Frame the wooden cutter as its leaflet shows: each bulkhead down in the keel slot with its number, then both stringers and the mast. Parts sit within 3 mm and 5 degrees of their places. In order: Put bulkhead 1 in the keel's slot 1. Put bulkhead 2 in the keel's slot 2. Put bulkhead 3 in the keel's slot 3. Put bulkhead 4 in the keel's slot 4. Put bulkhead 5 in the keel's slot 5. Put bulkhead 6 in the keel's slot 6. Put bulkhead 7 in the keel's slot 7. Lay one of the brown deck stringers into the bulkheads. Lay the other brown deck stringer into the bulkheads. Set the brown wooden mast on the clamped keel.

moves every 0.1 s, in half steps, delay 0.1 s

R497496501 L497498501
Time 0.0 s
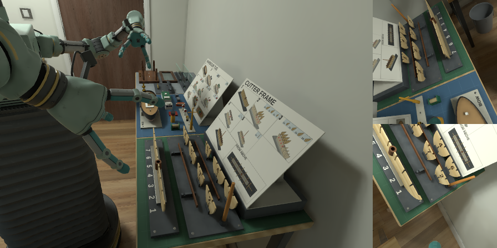C531 R473557340554568550574490434142t500418647i571541647m429541647e379541289 L450554488522550416403503476142t500582647i571459647m429459647e380563550

R497492501 L497494501
R497482501e504484500 L497482501e503484499
R497464501e504468500 L496464500e503468499
R496446500e504452500 L496444500e503450499
R496432500e504440500 L496432500e503438499
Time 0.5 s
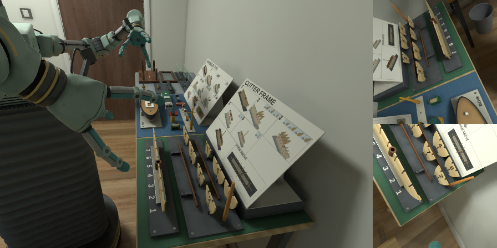C531 R473555340553568550574490434142t500418647i571541647m429541647e379539289 L450552488522550416403503476142t500582647i571459647m429459647e380561550

R496432500e504438500 L496434500e503436499
R497432501e504438500 L497434501e503438499
R497444501e504444500 L497446501e501446498
R497440501e504442500 L497440501e503444499
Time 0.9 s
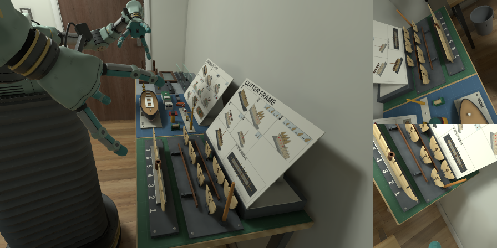C531 R473545340553568550574490434142t500418647i571541647m429541647e379530289 L450542488522550416403503476142t500582647i571459647m429459647e380552550

R497444501e503446499 L497446501e501448498
R497440501e503442499 L496440500e501442498
R496440500e503440499 L496440500e500442500
R496442500e503442499 L496442500e500442500
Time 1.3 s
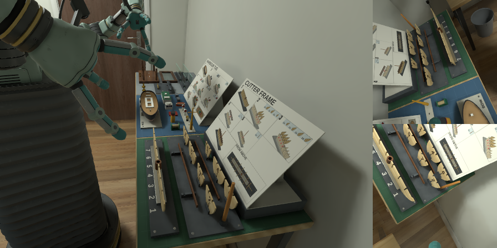C531 R473537340553568550574490434142t500418647i571541647m429541647e379521289 L450533488522550416403503476142t500582647i571459647m429459647e380543550

R496450500e500446500 L497452501e498448499
R497466501e498458499 L497468501
Re504476500
hold
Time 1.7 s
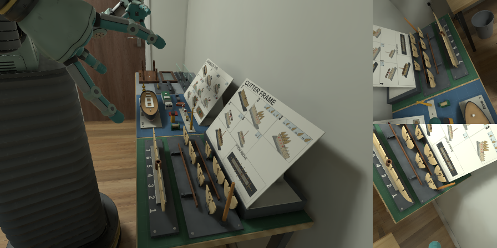C531 R473529340554568550574490434142t500418647i571541647m429541647e379513289 L450525488522550416403503476142t500582647i571459647m429459647e380535550

hold
hold
hold
hold
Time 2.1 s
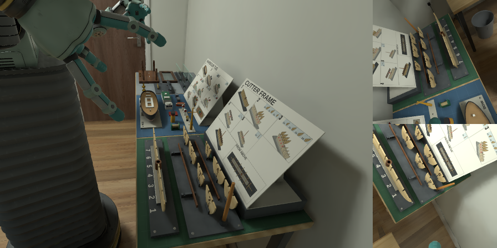C531 R473529340553568550574490434142t500418647i571541647m429541647e379512289 L450525488522550416403503476142t500582647i571459647m429459647e380534550

B502501497
B510504486
B523510467
B534514452
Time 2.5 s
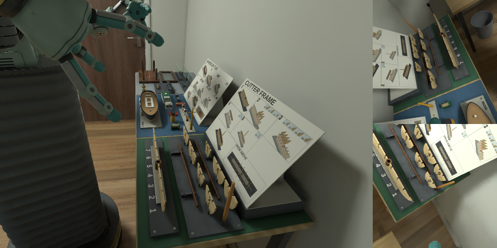C531 R472528338555568549573490432142t500418647i571541647m429541647e378512290 L452524487521550416402503478142t500582647i571459647m429459647e382534551

B538516447
B533513455
B520509471
hold
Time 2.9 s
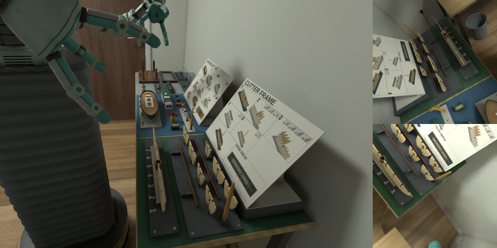C531 R472528338560569541563490423142t500418647i571541647m429541647e370512298 L472526487509550414400502491142t500582647i571459647m429459647e408534557

hold
hold
hold
hold
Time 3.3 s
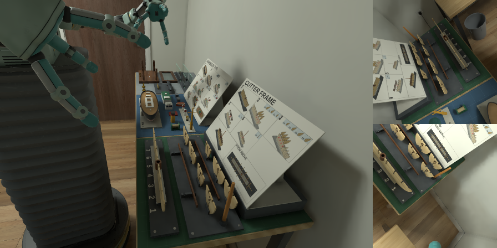C531 R467528333561568541562490422142t500418647i571541647m429541647e367512300 L469524483509551414400504492142t500582647i571459647m429459647e411534558

hold
hold
hold
hold
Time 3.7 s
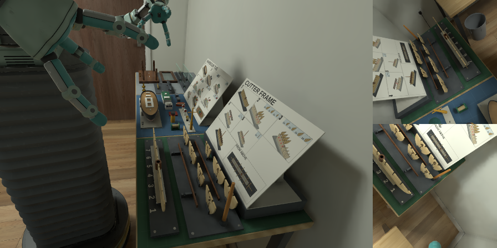C531 R471529336560569540563490423142t500418647i571541647m429541647e369512300 L472525485508550414400502492142t500582647i571459647m429459647e411534557

hold
hold
hold
hold
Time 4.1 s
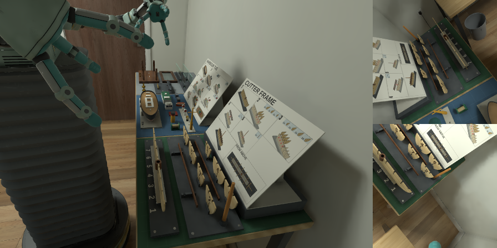C531 R469528335561568540563490423142t500418647i571541647m429541647e368512300 L470525484508550414400503492142t500582647i571459647m429459647e411534557

hold
R498496504
R498496508504500500500
R503496517511500501500e512500497
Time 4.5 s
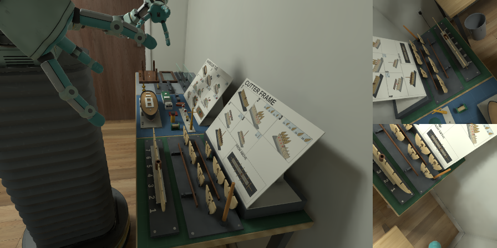C531 R470529335561568540563490423142t500418647i571541647m429541647e368512300 L471525485508550414400503492142t500582647i571459647m429459647e411534557

R510496531517500501500e520496496
R517494543522500504500e525494494
R525494556531500505500e534490494
R529492566536500508500e539492492
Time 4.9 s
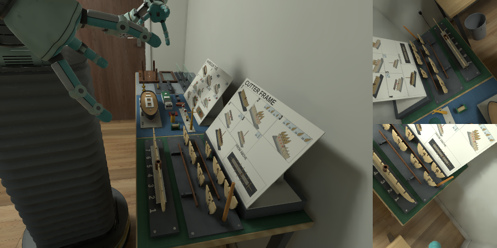C531 R472528340560565546563498422142t500418647i571541647m429541647e370511299 L471525485508550414400503492142t500582647i571459647m429459647e411534557

R533490575544500510500e546496491
R534488582550502515500e555498491
R538488588558504518500e562500491
R540488594563508525500e570500493
